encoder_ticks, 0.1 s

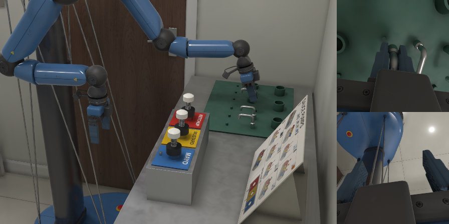R joints -1 -46 140 0 -93 1, 162 -215 92, 0 0 -100, -1 -100 0, 94. L joints 3 28 66 1 -75 -3, 676 239 83, 33 -1 -95, -1 -100 0, 17. Torso joints 786. Base. Camera 736 -1519 925, -21 86 -47, 97 24 1
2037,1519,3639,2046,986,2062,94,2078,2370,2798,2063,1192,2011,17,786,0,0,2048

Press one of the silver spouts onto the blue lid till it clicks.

2039,1519,3639,2047,986,2060,94,2030,2336,2908,2046,1109,2061,0,786,0,0,2048
